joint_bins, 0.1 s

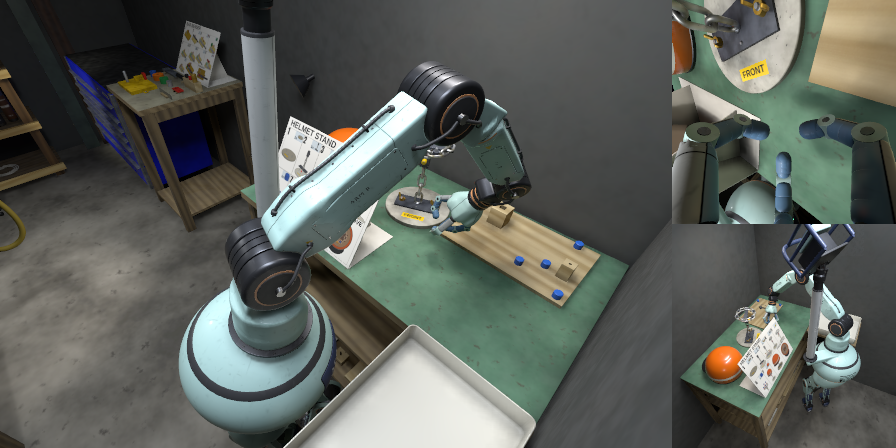R joints -32 44 89 30 61 76, 359 373 79, -44 29 -85, 34 -82 -46, 36, tips 0 -26 132, 23 13 133, -22 13 132. Torso joints 310. Base. Camera 144 -386 738, -7 75 -66, 100 9 -1

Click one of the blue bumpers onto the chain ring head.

129 129 121 112 122 130 65 128 128 128 128 128 128 128 128 128 128 128 128 128
